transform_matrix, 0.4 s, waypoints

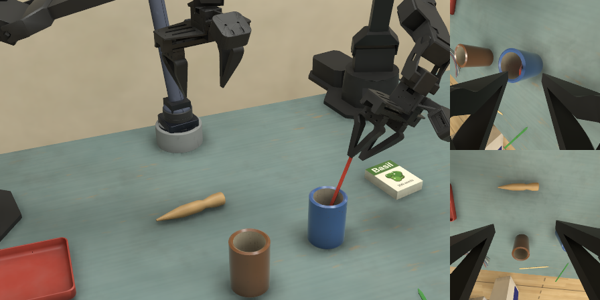R 279 -68 267, 2 -2 -100, -2 100 -2, 66. L 423 144 148, -11 -55 -83, -23 82 -52, 37. Camera 1154 -488 734, -76 39 -52, 47 88 -3
right matrix: -1.000 -0.017 0.015 0.279 -0.017 1.000 -0.018 -0.068 -0.015 -0.018 -1.000 0.267; gripper: 0.066
left matrix: -0.967 -0.228 -0.111 0.423 -0.131 0.824 -0.551 0.144 0.217 -0.518 -0.827 0.148; gripper: 0.037

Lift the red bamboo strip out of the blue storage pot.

right matrix: -1.000 -0.017 0.014 0.278 -0.017 1.000 -0.019 -0.068 -0.014 -0.020 -1.000 0.267
left matrix: -0.967 -0.228 -0.111 0.419 -0.131 0.824 -0.551 0.128 0.217 -0.518 -0.827 0.136; gripper: 0.027
